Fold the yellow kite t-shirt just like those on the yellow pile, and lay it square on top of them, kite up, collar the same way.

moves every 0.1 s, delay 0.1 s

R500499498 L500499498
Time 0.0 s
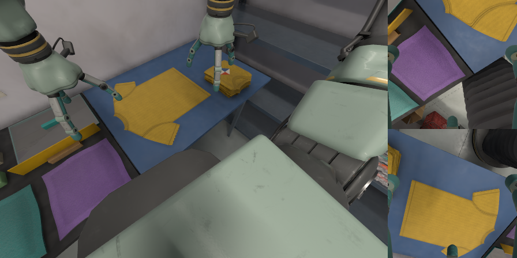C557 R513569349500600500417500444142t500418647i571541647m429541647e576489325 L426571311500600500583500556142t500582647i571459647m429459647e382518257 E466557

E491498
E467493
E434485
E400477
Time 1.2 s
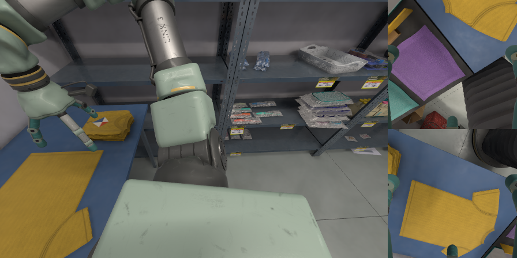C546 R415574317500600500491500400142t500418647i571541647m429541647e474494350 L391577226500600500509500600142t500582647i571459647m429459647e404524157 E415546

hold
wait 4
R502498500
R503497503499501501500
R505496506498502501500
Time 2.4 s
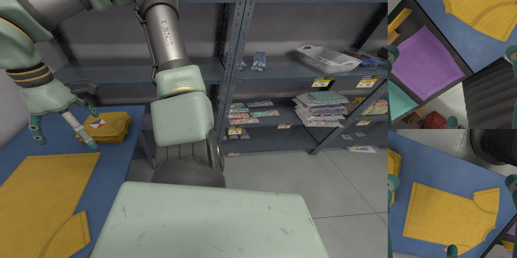C546 R420576322499600496489496401142t500418647i571541647m429541647e481498355 L394579227500600500507500600142t500582647i571459647m429459647e409526158 E414546

R515494518493505502500
R517496518492505502500
R518498517490505503500e531525521
R519500515488504503500e532530522
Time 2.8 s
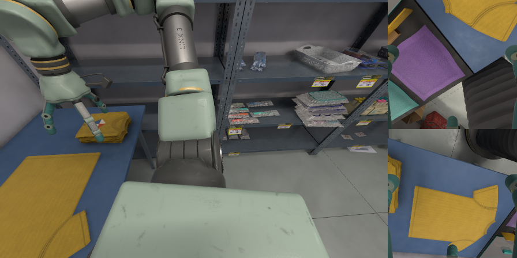C546 R420572325496599488484488402142t500418647i571541647m429541647e485502359 L391577224500600500507500600142t500582647i571459647m429459647e406524155 E414546

R519503512486503503500
R519505508485501503500
R517508503483499503500
R515510498482497503500
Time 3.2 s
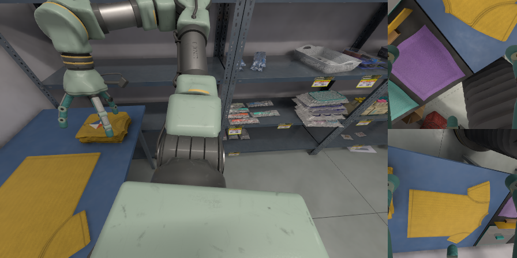C546 R432573328491596473481472406142t500418647i571541647m429541647e503513366 L396577224500600500508500600142t500582647i571459647m429459647e410524155 E414546

R512512491481495503500e512558519
R509512485481492503500e504563517
R505512479481490504500e496565514
R500514474481488504500e485564510
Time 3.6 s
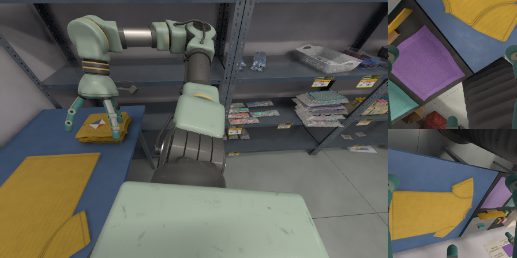C546 R435576326490589456486454412142t500418647i571541647m429541647e508531372 L396577224500600500508500600142t500582647i571459647m429459647e410524155 E414546

R494517473483488504500e477563506
R486522473486489502500e468561502 Le500500502
R478528474490492501500e459558498
R470532473493493500500e451551494
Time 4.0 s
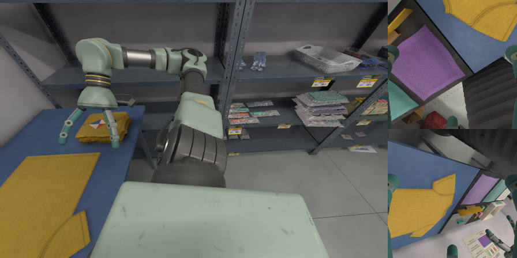C546 R433582317493577437499437423142t500418647i571541647m429541647e503550375 L396577224500600500508500600142t500582647i571459647m429459647e410524155 E414546

R465534468497492499500e443546490
R464532466500492499500e442533487
R465530462504491499500e438524483
R466527460506490500500e437514480
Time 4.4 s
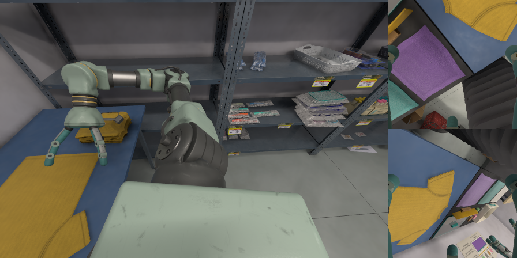C546 R416593308501574433506433426142t500418647i571541647m429541647e481565373 L391577223500600500507500600142t500582647i571459647m429459647e406524155 E414546

R467523460509489500500e436508477
R468520461511488501500e437498475
R470517462513488502500e439492473
R471514465515489503500e443485472
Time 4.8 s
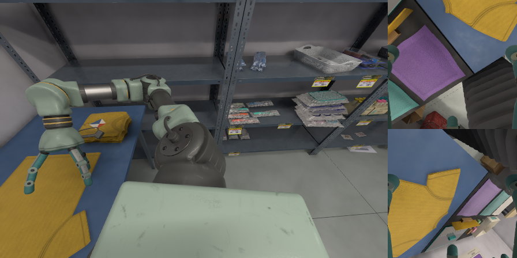C546 R406601297508579439514439422142t500418647i571541647m429541647e462569367 L391577223500600500507500600142t500582647i571459647m429459647e406524155 E414546

R473511469517490504500e446481470
R474508473518490505500e451476470
R476506478518490505500e456473470
R477503482518491506500e460469470
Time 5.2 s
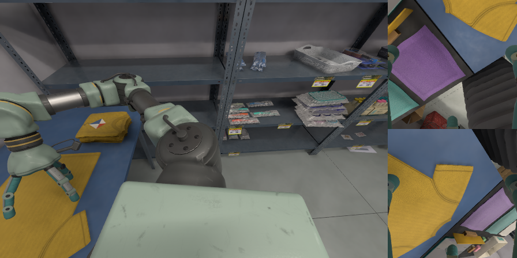C546 R396606287512590457527456415142t500418647i571541647m429541647e444563358 L391577224500600500507500600142t500582647i571459647m429459647e406524155 E414546

R478501487518492506500e465469471 L501499499
R480499491518494507500e470470472
R481496494518495507500e474469473
R483495497516495506500e478471475
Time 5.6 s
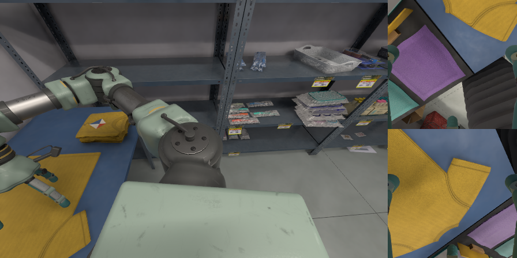C546 R393610286508597477537475410142t500418647i571541647m429541647e437556352 L395579227500600500507500600142t500582647i571459647m429459647e409526158 E414546

R484494498515496506500e481474476
R486494500513497505500e486479481
R489494501511498505500e489483484
R491494501508498504500e491485486
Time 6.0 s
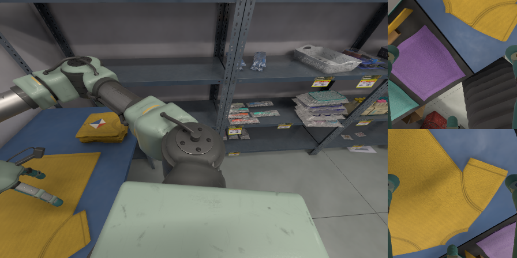C546 R387608287503600493542492409142t500418647i571541647m429541647e431547345 L395579227500600500507500600142t500582647i571459647m429459647e409526158 E414546

R494495501506498503500
hold
hold
hold
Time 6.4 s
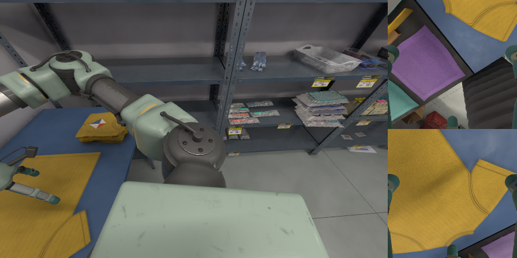C546 R385607287500600499543499410142t500418647i571541647m429541647e430543342 L395579227500600500507500600142t500582647i571459647m429459647e409526158 E414546

hold
hold
hold
R502498499
R502497499
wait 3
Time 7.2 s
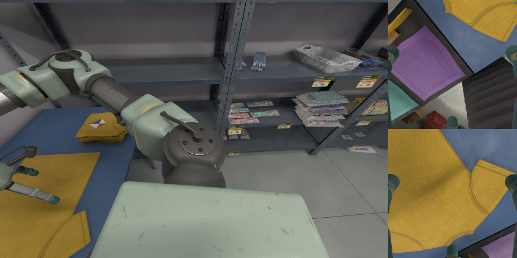C546 R385607287500600500544500410142t500418647i571541647m429541647e430543342 L395579227500600500507500600142t500582647i571459647m429459647e409526158 E414546

hold
R501499499 B499496501
B498488503
B495476507
B493465510
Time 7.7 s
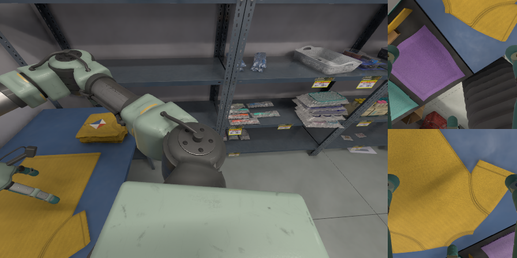C545 R385607288500600500544500410142t500418647i571541647m429541647e430543343 L395579227500600500507500600142t500582647i571459647m429459647e410526160 E414546

B491455512
B490448514
B489442516
B489438517
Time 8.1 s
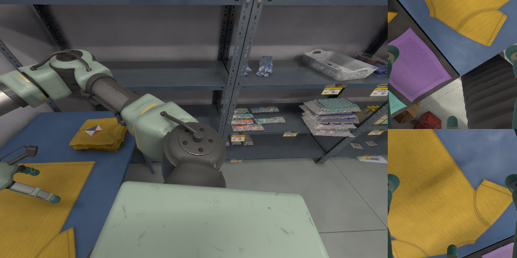C546 R386603289500600500544500410142t500418647i571541647m429541647e430539344 L396576228500600500507500600142t500582647i571459647m429459647e411522160 E414546

B488437517
B488438517
B489441516
B490446514
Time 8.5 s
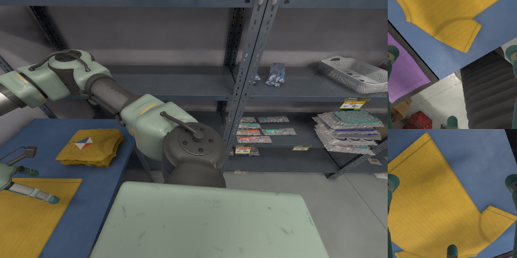C546 R385606285500600500545500411142t500418647i571541647m429541647e429542339 L395578224500600500506500600142t500582647i571459647m429459647e411525155 E414546

B491453512
B493462510
B495472508
B497483505
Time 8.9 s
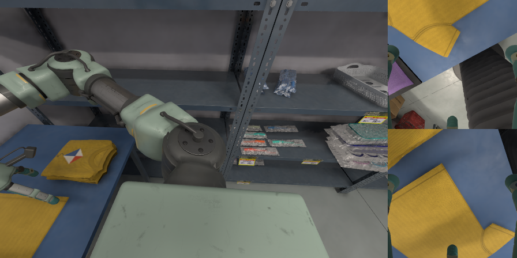C547 R380608281500600499545499411142t500418647i571541647m429541647e424543335 L391580221500600499506501600142t500582647i571459647m429459647e406527152 E414546

hold
hold
hold
hold
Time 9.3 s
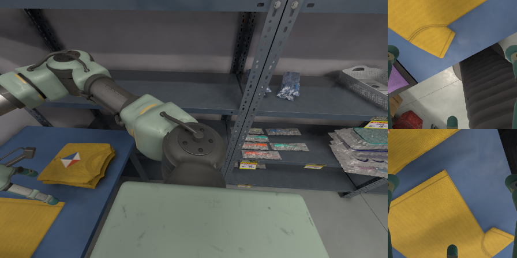C547 R384602282500600499542499409142t500418647i571541647m429541647e429538335 L393574221500600500509500600142t500582647i571459647m429459647e406521152 E414546

hold
hold
hold
hold
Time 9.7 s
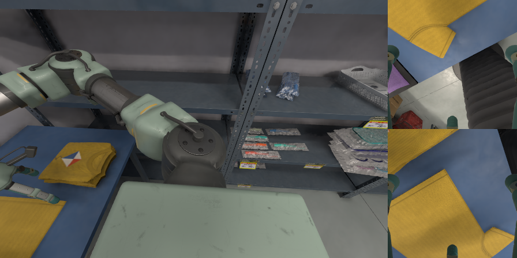C546 R384606285500600500544500410142t500418647i571541647m429541647e428541339 L394578224500600500507500600142t500582647i571459647m429459647e409525155 E414546

hold
E503500
E519502
E546505
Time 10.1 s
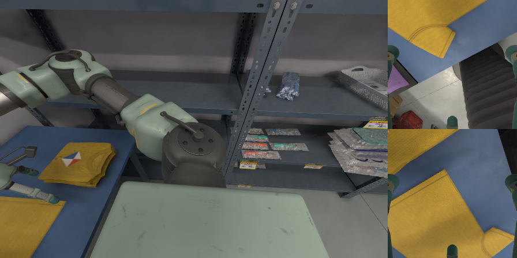C546 R384606284500600500544500410142t500418647i571541647m429541647e428542339 L394578224500600500507500600142t500582647i571459647m429459647e408525155 E414546

E579509
E610513
E634516
E649517
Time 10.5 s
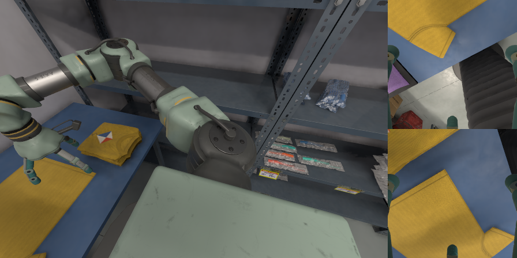C548 R402605306500600500524500403142t500418647i571541647m429541647e457541350 L399577244500600500528500596142t500582647i571459647m429459647e399524174 E426547

E654518
E647517
E630515
E603512
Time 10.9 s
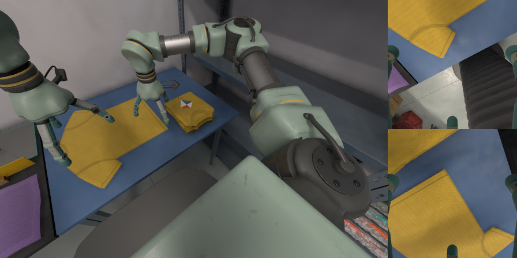C551 R463603354500600500462500408142t500418647i571541647m429541647e534538357 L424575306500600500579500561142t500582647i571459647m429459647e383522250 E467552

E569508
hold
hold
hold
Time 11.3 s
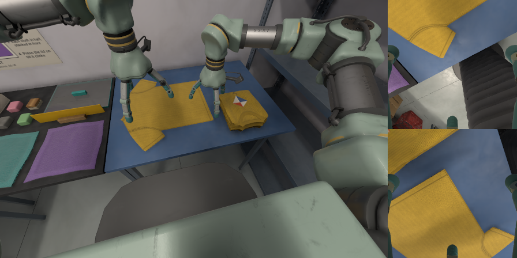C555 R516603358500600500427500431142t500418647i571541647m429541647e582538332 L461575331500600500597500523142t500582647i571459647m429459647e400522296 E487554

hold
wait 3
R500500499t500502501i497498501m503498501 L500502498500498500500t500498501i497502501m503502501
R500501498t500509503i489494504m511494504 L499505498500496500500t500491503i489507504m511507504
R500503498t500504500i496498500m504498500 L499508497500494500500t500495500i496502500m504502500
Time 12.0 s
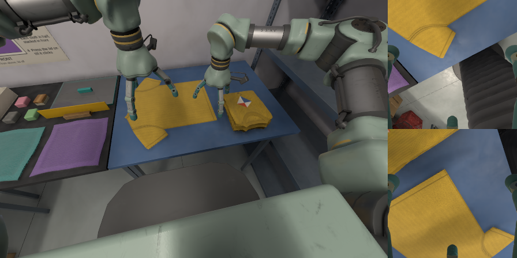C555 R521603358500600500425500434142t500418647i571541647m429541647e585538330 L465575332500600500598500520142t500582647i571459647m429459647e403522300 E488554

R500504498t500502499 L498510497500493500500i498501499m502501499
R499505498t500500498i501501498m499501498 L498512497500492500500t500500498i501499498m499499498
R499506498t500502499i499499499m501499499 L498514496500491500500t500498499i498501499m502501499
R499506498t500504499i498498499m502498499 L498515496500490500500t500496499
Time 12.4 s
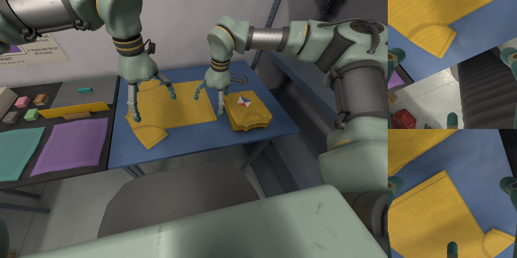C555 R521604358500600500425500434136t500424647i565538647m435538647e585539330 L464578332500600500596500527134t500576647i565463647m435463647e402524300 E488554

R500507498t500505500i497498500m503498500 L498516496500490500500t500495500i497502500m503502500
R500507498t500504500i497498500m503498500 L497518496500489500500t500496500i497502499m503502499
R500508498t500503500i496498500m504498500 L497519496500488500500t500497500i497502499m503502499
R499508498t500502500 L497520496501487500500t500498500i496502500m504502500
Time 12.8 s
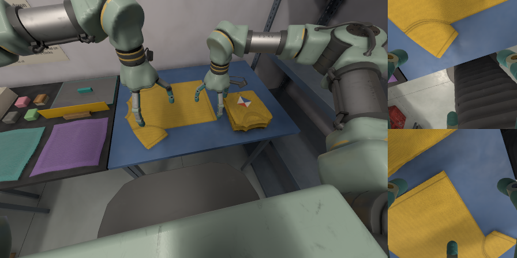C555 R521607357500600500425500434127t500429647i562535647m438535647e585541330 L464584331500600499593500538125t500571646i561465647m439465647e400528301 E488554

R499509498t500503500i496498500m504498500 L498521496501487500500t500497500i495503500m505503500
R499509498i496498500m504498500 L498521495500486500500t500497500i495503500m505503500
R500509498t500507500 L498522496500486500500t500493500i495503500m505503500
R500509498t500503500i496498500m504498500 L497522496500486500500t500497500i496502500m504502500
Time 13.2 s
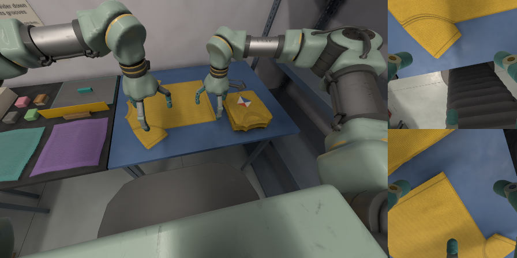C555 R520610357500600500425500434117t500433647i557533647m443533647e585543330 L463591330500600500586500551114t500567647i556468646m444468646e399534301 E488554

R500510498t500506500i496498500m504498500 L497523496500486500500t500494500i495503500m505503500
R500510498i496498500m504498500 L497523495500485500500t500498501i494504501m506504501
R499510498t500506500i496498500m504498500 L497523495500485500500t500490501i484509500m516509500
R499510498t500507500i496498500m504498500 L497523495500485500500t500497500i497502500m503502500
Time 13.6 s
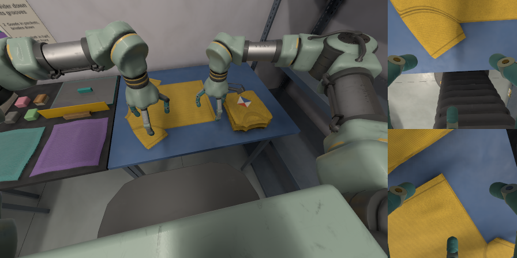C555 R520613357500600500425500434106t500439647i553531647m447531647e585545330 L462598329500600500577500564101t500561647i550471647m450471647e398540301 E488554

R499510498t500505500i496498500m504498500 L497523495500485500500t500495500i499501500m501501500
R500509498t500505500i496498500m504498500 L497523496501486500500t500500499i497501500m503501500
R500509498i496497500m504497500 L498522496501486500500t500493500i485508498m515508498
R500509498t500505500i496497500m504497500 L498522496500486500500t500496500i498501500m502501500
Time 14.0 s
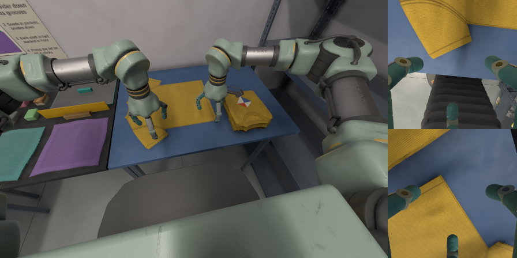C555 R520616357500600500425500434096t500446647i549529647m451529647e585547330 L461605328500600499567501574089t500555647i544475647m456475647e396546301 E488554

R500509498i496497500m504497500 L498521496500486500500t500496500i501500500m499500500
R499509499t500503500i496498500m504498500 L497521496500487500500t500495500
R499509499t500504500i496498500m504498500 L497520496500487500500i499501500m501501500
R499508498t500505500i496498500m504498500 L497519496500488500500t500495500i498501500m502501500
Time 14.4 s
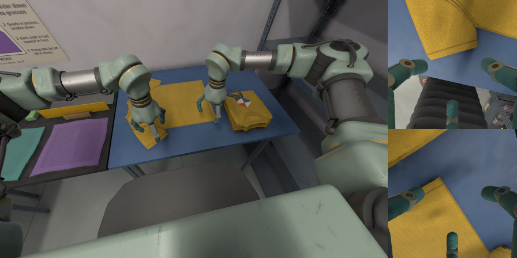C555 R520620356500600500425500434085t500451647i544525647m456525647e585549331 L461612327500600500554500584077t500550647i539478647m461478647e396552301 E488554

R500508498t500505500i496498500m504498500 L498518496500488500500t500495500i496502500m504502500
R500507498t500505500i496497500m504497500 L498517496501489500500t500495500
R500506498t500505500i496497500m504497500 L498516496501490500500t500495499i494503499m506503499
R500505498t500505500i496497500m504497500 L498515497500491500500t500487497i483510496m517510496
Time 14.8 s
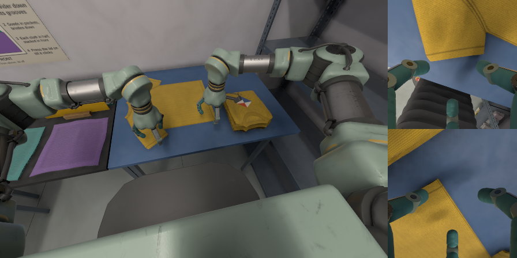C555 R520623356500600500425500434075t500456647i540523647m460523647e585551331 L460619326500600500543500590069t500544647i537479647m463479647e395557300 E488554

R500505498t500505500i495498500m505498500 L499513497500491500500t500495500i496502500m504502500
R500504498t500505500i495498500m505498500 L499511497500492500500t500497501i500500501m500500501
R500504499i495498500m505498500 L499509497500493500500
Rt500503499i496497499m504497499
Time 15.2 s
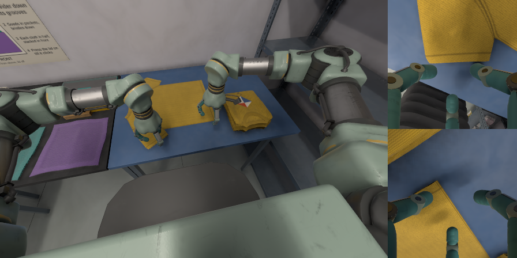C555 R520625356500600500425500434063t500462647i535520647m465520647e585552331 L459624326500600500533500594049t500535646i527484645m473484645e394561300 E488554

Rt500510498i488493497m512493497
R499499499t500503499i497498499m503498499 L500500499
Rt500497501i501501501m499501501
hold
